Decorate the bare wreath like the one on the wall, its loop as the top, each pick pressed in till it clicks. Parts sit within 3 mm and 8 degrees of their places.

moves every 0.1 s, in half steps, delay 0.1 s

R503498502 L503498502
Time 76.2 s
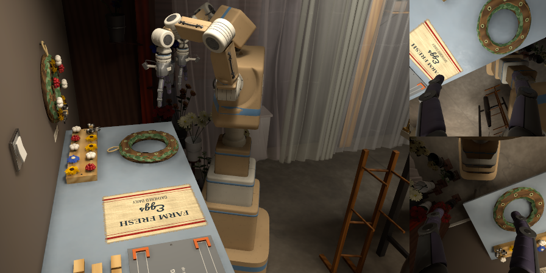C527 R473652689500600500484500401126t500426646i500574647e500575738 L461635593500600500516500599126t500575646i500426647e513568573

L503496502
L503492502
Re494498499 L503490502e497492501
L502486504e496488500
Re491492500 L502482504e496486500
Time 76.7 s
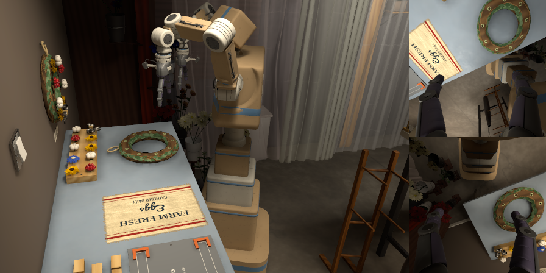C527 R473652689500600500485500401126t500426646i500574647e500575738 L461634592500600500516500599126t500575646i500426647e513567573

R503500502e491492500 L502480501e496484500
R503500502e488490500 L503476502e496480500
Re486488501 L503474502e497476501
Re486486501 L503470502e497472501
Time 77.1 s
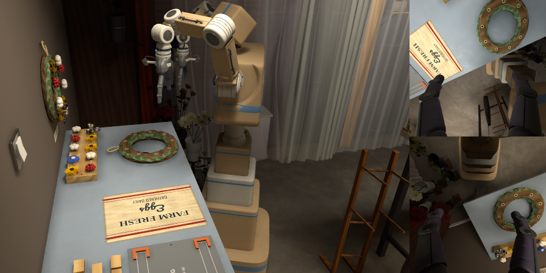C527 R473652689500600500485500401126t500426646i500574647e498573739 L461630593500600500516500599126t500575646i500426647e513563573

Re486486501 L503468502e497470501
Re484484500 L503464502e496466500
Re482484499 L503462502e496464500
Re482482499 L502460501e496462500
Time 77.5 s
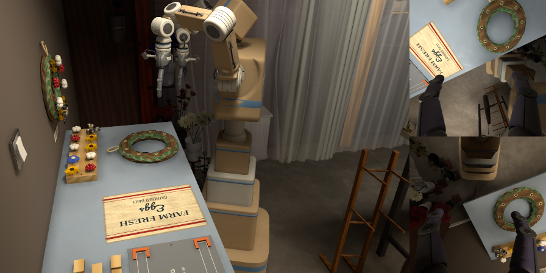C527 R473652689500600500484500401126t500426646i500574647e495570739 L461624593500600500516500599126t500575646i500426647e513557573

Re483482497 L502458501e497460501
Re483480497 L503454502e497458501
Re483482497 L503454502e497458501
Re483482497 L503452502e496456502
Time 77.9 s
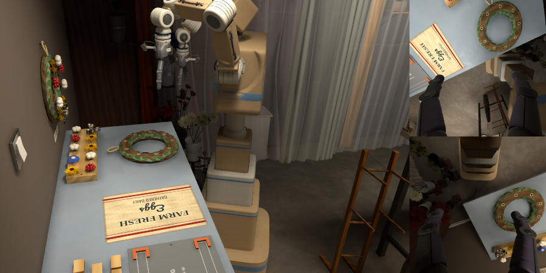C527 R473652689500600500485500401126t500426646i500574647e492565739 L461615592500600500516500599126t500575646i500426647e513548573

Re484482496 L503452502e496456502
Re485482494 L502452504e497456505
Re485484494 L502450504e497456505
Re485484494 L503450502e497456505
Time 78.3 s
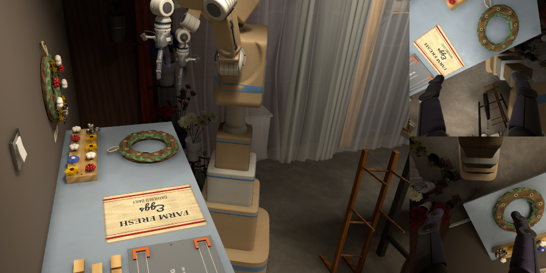C527 R473652689500600500485500401126t500426646i500574647e488561738 L460605592500600500516500599126t500575646i500426647e513539574

Re485484494 L503452502e498456503
Re485484494 L503452502e496456502
Re486484492 L503452502e495456502
Re488484493 L503454502e495458502
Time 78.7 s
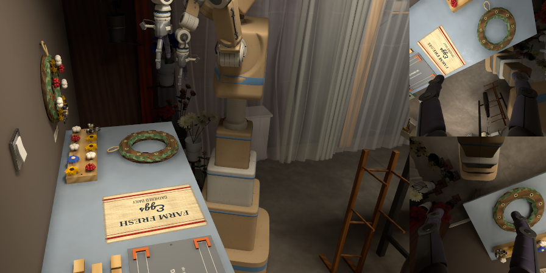C527 R473652689500600500484500401126t500426646i500574647e485558737 L460595592500600500516500599126t500575646i500426647e514529574

Re488486493 L503454502e496458502
Re488486493 L503456502e496458502
Re489486491 L502458504e496458500
Re491486492 L502460504e495460497
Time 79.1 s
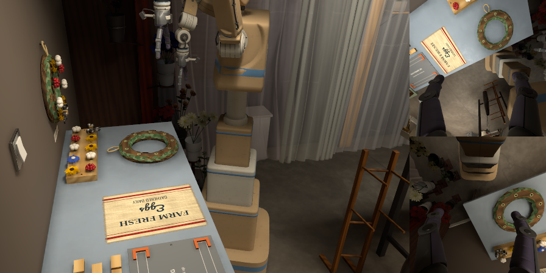C527 R473652689500600500484500401126t500426646i500574647e483554735 L460586592500600500516500599126t500575646i500426647e514520574

Re492486491 L503462502e494462494
Re492486491 L505464503e494464494
Re492490493 L505466503e495468497
Re494492494 L503470502e496472500
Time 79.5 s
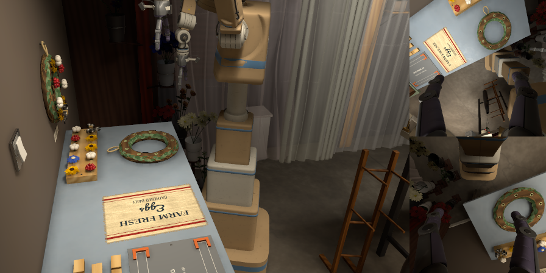C527 R473652689500600500485500401126t500426646i500574647e481551733 L460578593500600500516500599126t500575646i500426647e513512573

Re496492495 L503472502e496476502
Re498494496 L503476502e496478502
R501494503 L503478502e496482502
L503482502e496486502
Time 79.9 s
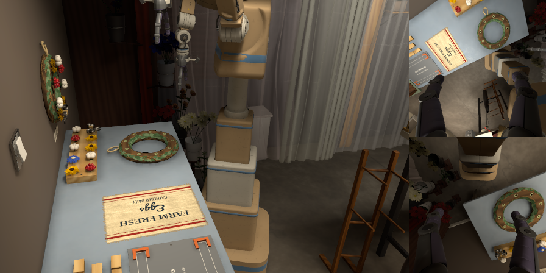C527 R473653689500600500484500401126t500426646i500574647e480550732 L460573592500600500516500599126t500575646i500426647e513506573

R503496502 L503486502e496490502
L502490504e496492502
Le496496502
L505496503
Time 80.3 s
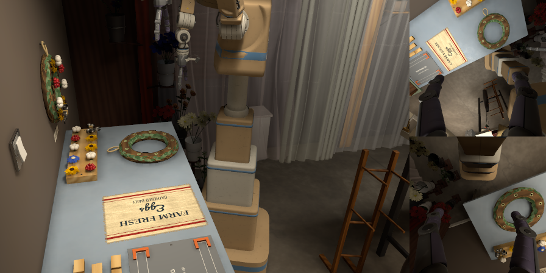C527 R473652689500600500484500401126t500426646i500574647e480549732 L460571592500600500516500599126t500575646i500426647e513504573

hold
hold
hold
Re495514509
Re490534513
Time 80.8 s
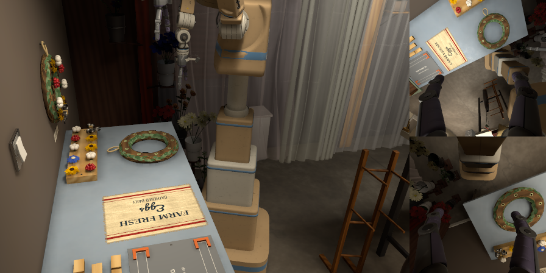C527 R473652689500600500485500401126t500426646i500574647e480549732 L461571592500600500516500599126t500575646i500426647e513504573

Re488542521
Re490542517
hold
hold
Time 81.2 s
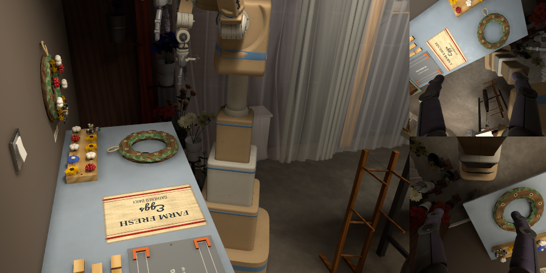C527 R473652689500600500484500401126t500426646i500574647e477556736 L460571593500600500516500599126t500575646i500426647e513504573

hold
B500500501
B501501505
B502502511
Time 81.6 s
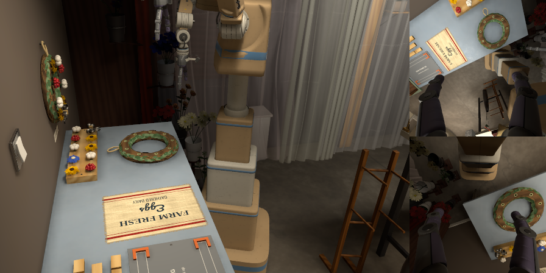C527 R473652688500600500485500401126t500426646i500574647e477557736 L461571592500600500515500599126t500575646i500426647e514504573

B503504519
B504506526
B506507533
B507508540
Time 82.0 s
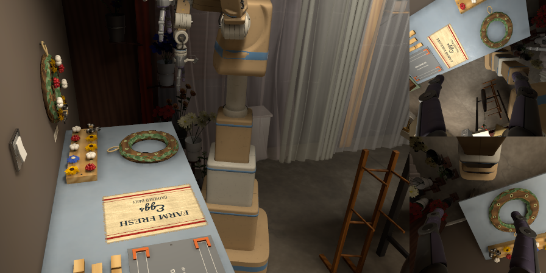C527 R471652682500600500491500400126t500426646i500574647e473557731 L464571586500600500509500600126t500575646i500426647e517504570

B508510547
B508511551
B509512557
B510513563
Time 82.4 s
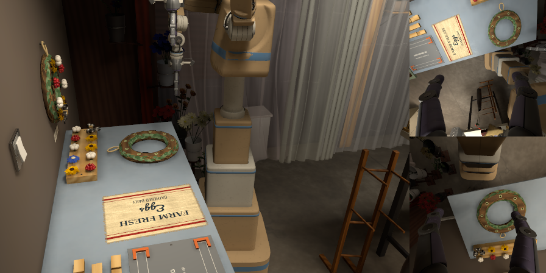C527 R467652668500600500505500400126t500426646i500574647e463557717 L474571571500600500495500600126t500575646i500426647e528504564

B511515568
B512516572
B512517576
B513517580
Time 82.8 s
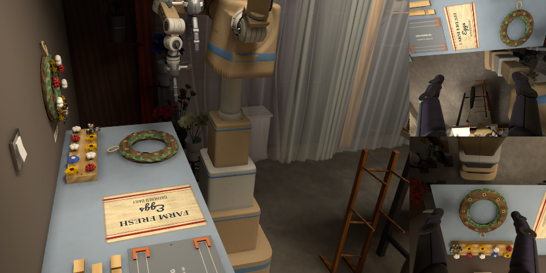C527 R465652647500600500526500403126t500426646i500574647e451557695 L492571554500600500475500597126t500575646i500426647e546504558

B513517581
B513518585
B513519585
B514519586
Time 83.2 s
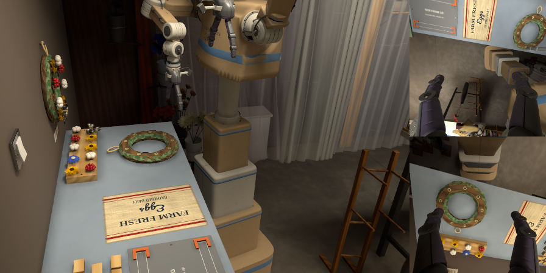C527 R468652622500600500549500413126t500426646i500574647e443557666 L517571538500600500452500588126t500575646i500426647e568504555

B513518584
B513518584
B513518584
B513518582
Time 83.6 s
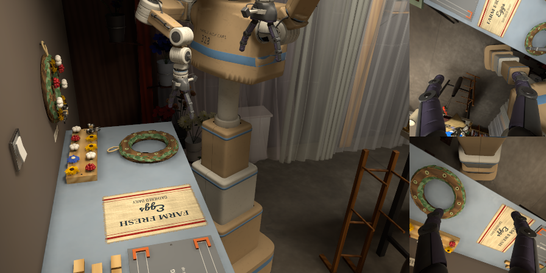C527 R478652597500600500569500427126t500426646i500574647e443557634 L547571529500600500431500573126t500575646i500426647e592504558

B513518580
B512516576
B512516574
B511515568
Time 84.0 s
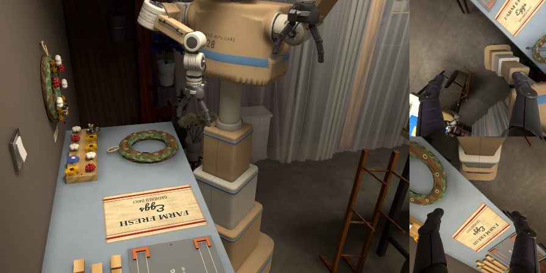C527 R492652577500600500584500446126t500426646i500574647e450557604 L575571527500600500416500554126t500575646i500426647e613504566

B510513563
B509512558
B508511553
B508510547
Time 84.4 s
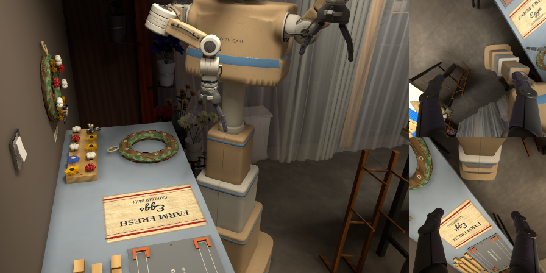C527 R506652565500600500592500462126t500426646i500574647e460557582 L597570531500600500408500538126t500575646i500426647e627504576

B507509540
B506507533
B504505526
B503504519
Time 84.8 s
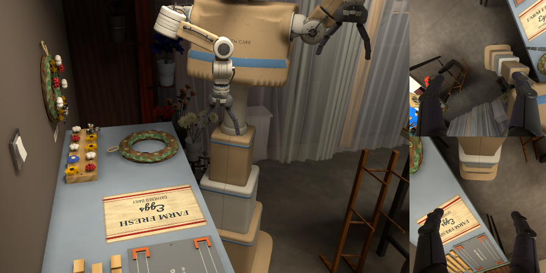C527 R517652558500600500596500473126t500426646i500574647e469557569 L611571534500600500404500528126t500575646i500426647e636504584

B502503513
hold
hold
hold
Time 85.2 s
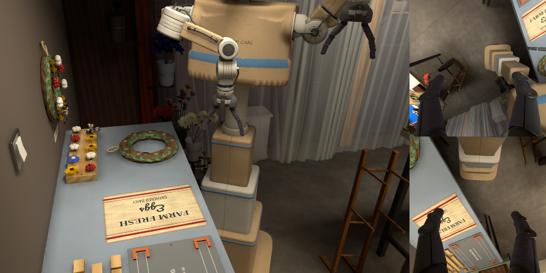C527 R519652557500600500597500476126t500426646i500574647e472557565 L614571536500600500403500524126t500575646i500426647e638503587

R479502509497502501500t500505500i500494500
R460508514496504502500t500512500i500488500
R434514520494508503500t500511500i500489500
R415518525493510505500t500509499i500490499
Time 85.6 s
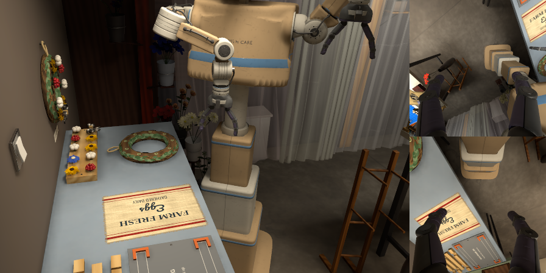C527 R514654558499600498596501474114t500434646i500565647e469558565 L614571536500600500403500525126t500575646i500426647e638503587

R400522531492512507500t500507500i500489500
R400522531492512507500t500506500i500489500e435506509
R397522531490514506500t500506500i500495500
R398522530490514506500t500506500i500496500
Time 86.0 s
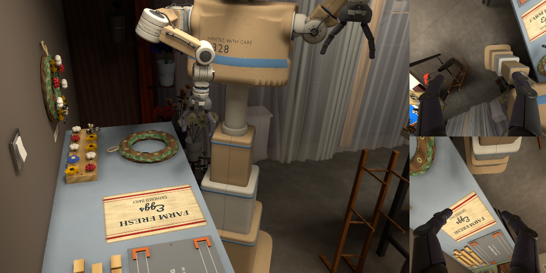C527 R493658563494600492594502465092t500444646i500552647e454560566 L614570536500600500403500525126t500575646i500426647e638503587

R397524531492512507500t500505500i500500499
R395524530492512507500t500504501i500486500
R397524531490512506500t500501500i500498500e427514532
R397524531489512507500t500502499
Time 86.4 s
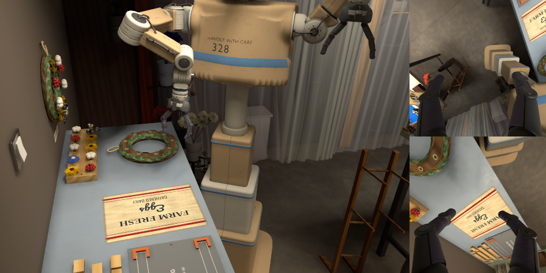C527 R471664569490598486590503456079t500450647i500545647e438563571 L614571536500600500403500525126t500575646i500426647e638503587

R400522531491514508500t500502499i500504500e418532552
R397522531492514507500e402542576 Le496500495
R395524530490512506500e398544599
R395526530490512506500e406544617
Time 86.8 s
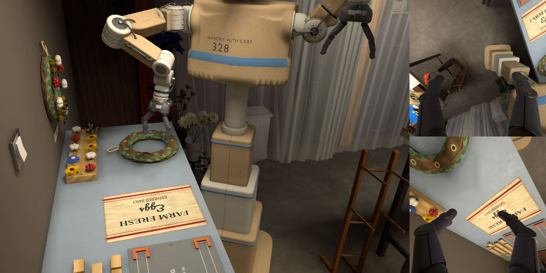C527 R449669575484597480585504448079t500452646i500548647e420569583 L614571536500600500403500525126t500575646i500426647e639503587

R398522530489512507500e417534626
R401522529489514507500e434522628
R401524529490514506500e446516640
R398522530490512506500
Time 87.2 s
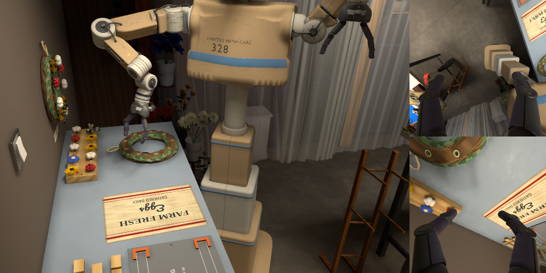C527 R427675580477594475579503439079t500452646i500548647e402576609 L613570536500600500403500525126t500575646i500426647e638504587

R399522528489512507500
R400522526489512507500
R402522527488512505500
R402520527488512505500
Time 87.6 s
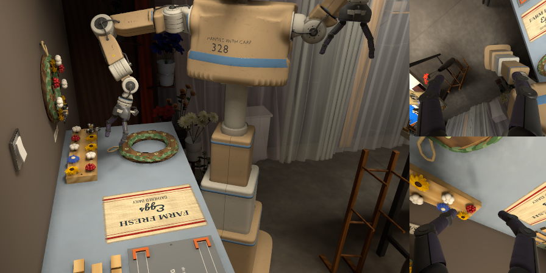C527 R404681586470591472573503432079t500452646i500548647e396577634 L613570536500600500403500525126t500575646i500426647e638504587

R403522525487510506500
R406528525489510507500
R425542519491508504500
R446554513494506503500
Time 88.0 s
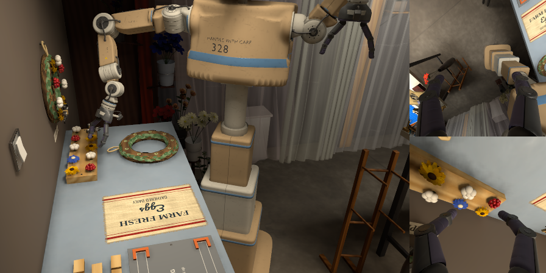C527 R383687591463587468567501426079t500452646i500548647e395576643 L613570536500600500403500525126t500575646i500426647e638504586

R473556508e507540472
R494546503
R503524502
hold
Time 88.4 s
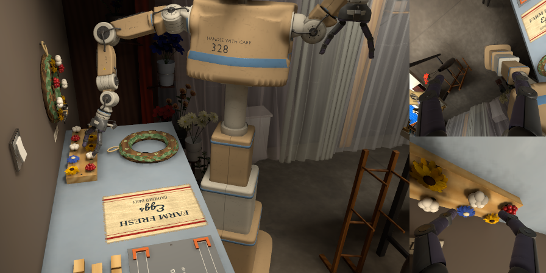C527 R377698592462587467566500425079t500452646i500548647e397583638 L613570536500600500403500525126t500575646i500426647e638504586

hold
hold
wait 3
R503496502
R503494502
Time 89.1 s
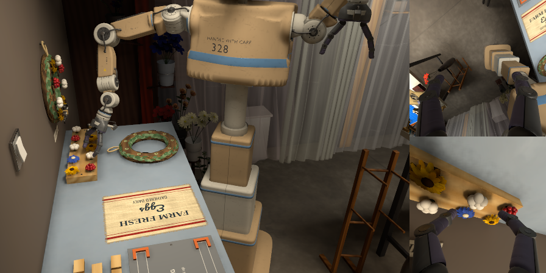C527 R377698592462587467566500425079t500452646i500548647e397584637 L613570536500600500403500525126t500575646i500426647e638504587

hold
hold
hold
R502514504500502500500t500512500i500488500
R503532506500504500500
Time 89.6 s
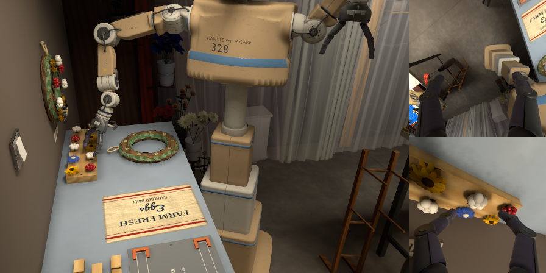C527 R377698592462587467566500425079t500452646i500548647e397584637 L613570536500600500403500525126t500575646i500426647e638504587

R504536505t500510500i500488500
R502526504t500511500i500488500
R503514502t500511500i500488500
Rt500511500i500488500
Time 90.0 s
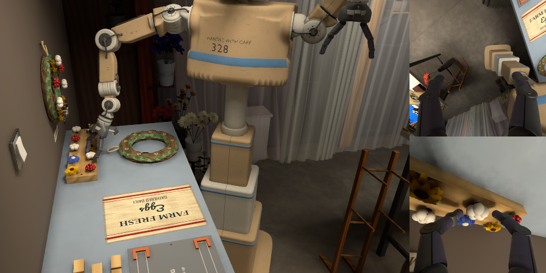C527 R378705593462587468565500424052t500466646i500534647e399590634 L613570536500600500403500525126t500575646i500426647e638504587

R502496501t500503499i500493498
Rt500514495i500477492
Rt500525490i500462483
Rt500531487i500458478
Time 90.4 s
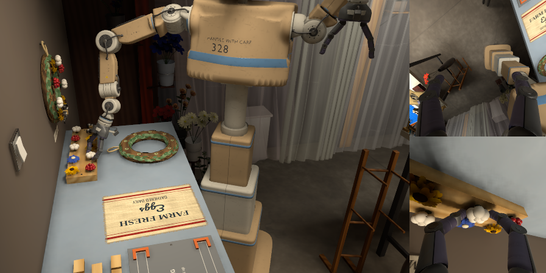C527 R378706593462587468565500424039t500472646i500527646e399590634 L613570536500600500403500525126t500575646i500426647e638504587

hold
R502494501t500531487i500457478
R503480502
R503460502
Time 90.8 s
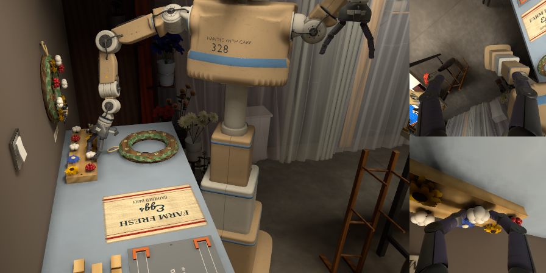C527 R378705593462587468565500424037t500473645i500527646e399590634 L613570536500600500403500525126t500575646i500426647e638504587

R505444503
R514440503
R535456508
R558474512
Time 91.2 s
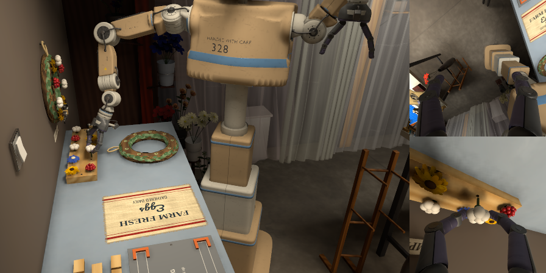C527 R379696593462587468565500424037t500473645i500527646e397582640 L613570536500600500403500525126t500575646i500426647e638504587

R579488515
R596494518
R604498520
R606498521
